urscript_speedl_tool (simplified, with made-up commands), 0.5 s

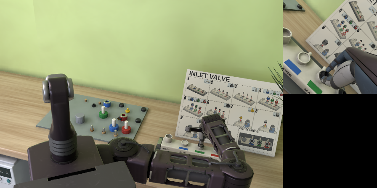R 278 806 1005, 0 100 7, 17 -7 98, 5, tips 13 26 105, 13 50 106, 6 37 57, -9 34 51, -18 33 46. Base. Camera 877, 2 51 86, 100 -5 0

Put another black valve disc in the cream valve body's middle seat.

speedl(in_tool([-0.002, 0.001, 0.012, 0.00, 0.00, 0.00]), a=5)
rq_move(255)
set_thumb([0.003, 0.000, 0.001])
set_index([0.000, 0.000, 0.000])
set_middle([0.000, 0.000, 0.000])
set_ring([0.000, 0.000, 0.000])
set_little([0.000, 0.000, 0.000])
set_base([0.000, 0.000, 0.000])
